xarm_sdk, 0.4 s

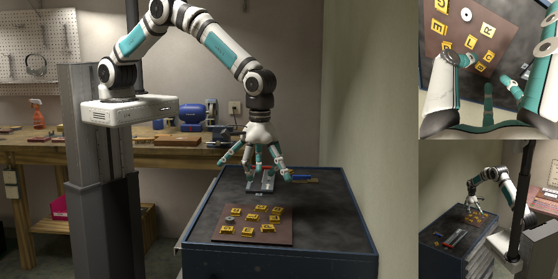R 698 -6 125, -1 0 -100, 0 100 0, 57, tips 0 -43 147, 113 -37 129, 19 27 147, -19 27 147, -113 -37 129. Camera 1315 -916 475, -64 73 -22, 75 66 -3
arm.set_servo_cartesian([698.4, -5.8, 125.4, -179.8, -0.6, -180.0])
arm.set_gripper_position(307)
arm.move_thumb(0.0, -43.5, 146.9)
arm.move_index(113.0, -36.8, 128.8)
arm.move_middle(19.4, 26.8, 147.0)
arm.move_ring(-19.3, 26.8, 147.0)
arm.move_little(-113.0, -36.8, 128.8)

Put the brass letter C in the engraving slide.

arm.set_servo_cartesian([700.5, -4.5, 121.4, -180.0, -0.1, -180.0])
arm.set_gripper_position(216)
arm.move_thumb(0.0, -32.4, 145.4)
arm.move_index(112.3, -37.0, 129.4)
arm.move_middle(15.1, 20.8, 145.6)
arm.move_ring(-14.9, 20.7, 145.6)
arm.move_little(-112.3, -37.0, 129.4)
